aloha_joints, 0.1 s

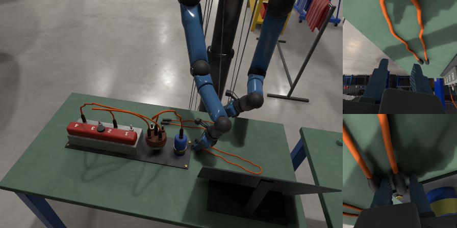R joints -26 37 45 -19 -98 -48, 554 -64 17, -12 -41 -91, 96 -27 0, 29. L joints -9 0 106 47 -106 88, 384 11 102, -19 -68 -70, 92 -37 10, 37. Torso joints 787. Base. Camera 1288 -94 930, -71 -11 -70, -18 98 3
[-0.150, -0.003, 1.850, 0.823, -1.854, 1.538, 0.39, -0.451, 0.642, 0.782, -0.325, -1.718, -0.842, 0.30, 0.787, 0.000, 0.000, 0.000]

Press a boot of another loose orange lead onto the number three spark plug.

[-0.150, 0.000, 1.847, 0.823, -1.855, 1.539, 0.39, -0.450, 0.644, 0.773, -0.324, -1.711, -0.840, 0.03, 0.786, 0.000, 0.000, 0.000]
